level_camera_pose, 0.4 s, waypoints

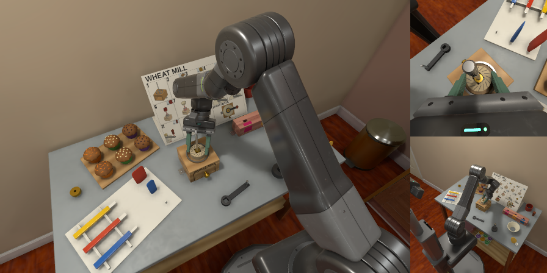R -37 661 456, -10 84 -54, -98 0 18, 57. Base. Camera 764, -1 79 62, 100 1 0
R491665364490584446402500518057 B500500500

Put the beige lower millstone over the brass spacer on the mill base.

R491665364490584446402500518070
